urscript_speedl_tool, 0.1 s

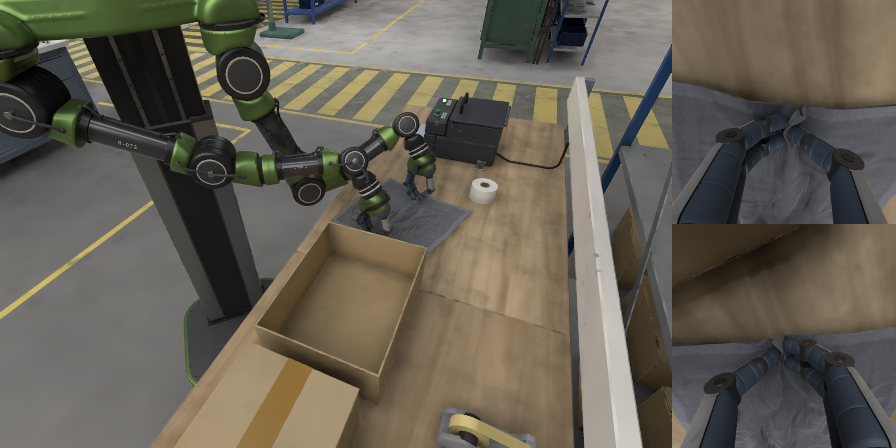R 78 705 758, 1 100 3, -77 -1 64, 2, tips 0 -12 145, 12 7 147, -12 7 147. L 234 705 941, -1 100 0, 76 1 -65, 0, tips 0 12 145, 12 -4 146, -12 -5 146. Camera 1573, -3 66 75, 100 5 0

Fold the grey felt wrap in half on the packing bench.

speedl(in_tool([0.000, 0.000, 0.000, 0.00, 0.00, 0.00]), a=5) # right
rq_move(255) # right
set_thumb([0.000, 0.000, 0.000]) # right
set_index([0.000, 0.000, 0.000]) # right
set_middle([0.000, 0.000, 0.000]) # right
speedl(in_tool([0.001, 0.003, -0.013, 0.00, 0.00, 0.00]), a=5) # left
rq_move(255) # left
set_thumb([0.000, 0.000, 0.000]) # left
set_index([0.000, 0.000, 0.000]) # left
set_middle([0.000, 0.000, 0.000]) # left
